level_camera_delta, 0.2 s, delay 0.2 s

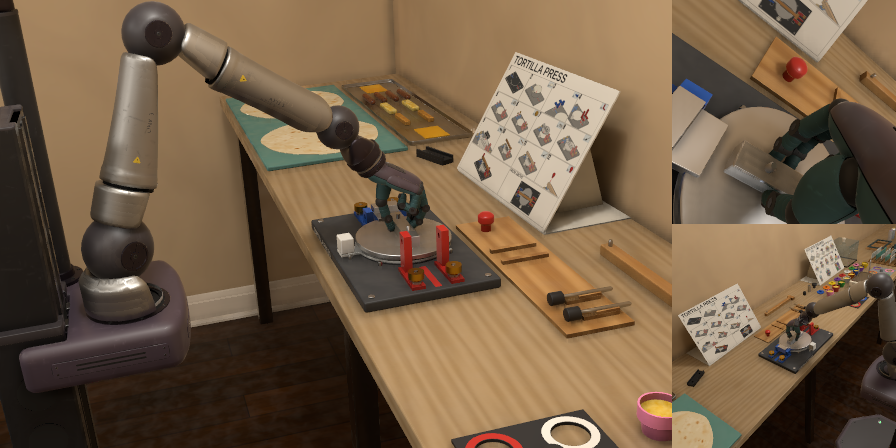R 81 623 1471, 0 100 1, 98 0 21, 20, tips 15 27 124, 24 62 126, 7 63 126, -10 43 56, -22 42 51. Base. Camera 682, -3 39 92, 100 7 0

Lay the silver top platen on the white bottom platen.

R500506500500500500485t504526491i497485495m499489495r500499500l501499500 B500500500
